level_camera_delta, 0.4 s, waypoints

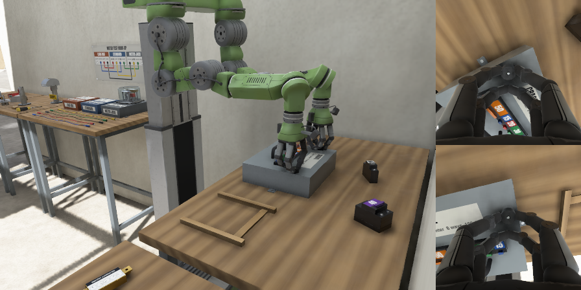R 219 399 937, -1 100 -1, -72 -1 -69, 18, tips 17 -16 145, 18 17 146, -18 5 140, -18 -4 140. L 359 398 1116, 0 100 0, 45 0 -89, 17, tips 20 16 147, 18 -17 146, -18 -5 142, -18 5 142. Base. Camera 485, -1 32 95, 100 4 0

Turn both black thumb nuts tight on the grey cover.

R504499502500523499483t502537476i499449458m500464471r500536470 L497500502500522500483t497464478i502546468m500534474r500466474 B500500500
